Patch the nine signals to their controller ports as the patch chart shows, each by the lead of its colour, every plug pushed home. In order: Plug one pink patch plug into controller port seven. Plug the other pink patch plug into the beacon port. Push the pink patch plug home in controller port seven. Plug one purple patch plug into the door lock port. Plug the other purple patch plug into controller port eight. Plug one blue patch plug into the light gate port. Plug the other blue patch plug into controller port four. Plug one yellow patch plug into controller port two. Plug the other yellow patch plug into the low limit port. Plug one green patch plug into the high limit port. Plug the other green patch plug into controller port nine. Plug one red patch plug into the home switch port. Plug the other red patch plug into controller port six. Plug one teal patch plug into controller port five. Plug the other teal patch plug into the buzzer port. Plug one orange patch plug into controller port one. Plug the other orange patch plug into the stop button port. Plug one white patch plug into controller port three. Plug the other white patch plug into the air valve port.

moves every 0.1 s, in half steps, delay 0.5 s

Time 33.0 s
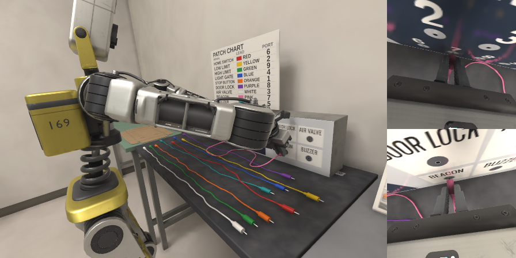C515 R580580419547583530554501416013e524524338 L545580479546584528552500415013e458505488

L500500502503498495510
L500500500503498497507
hold
hold
L500504500
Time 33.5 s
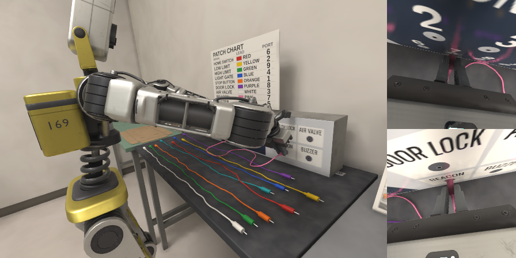C515 R581580419546584529554500416013e524524340 L545580480545585528552500415013e458505487

L490508494500502498500
L481512488501502498500
L476514485501500498500
L478514487501500498500
L488510493
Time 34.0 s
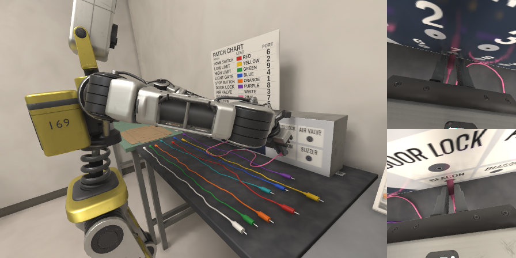C515 R581580419546584529554500416013e524524340 L545579480547583530553500415020e458505488

hold
hold
L502502501500500500480
hold
hold
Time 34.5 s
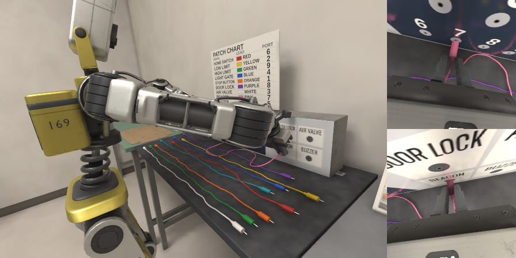C515 R581580419546584529554500416013e524524340 L540581476549582530552500415020e457504490

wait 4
L502504501
L505506503
hold
hold
hold
L513502509
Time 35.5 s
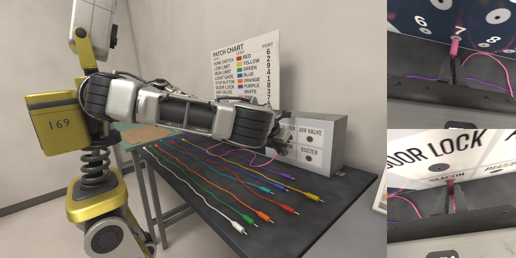C515 R581580419546584529554500416013e524524340 L539582476549582530552500415007e456504491

L518502516
L524500521500500500500
L529498526
L529498528
hold
hold
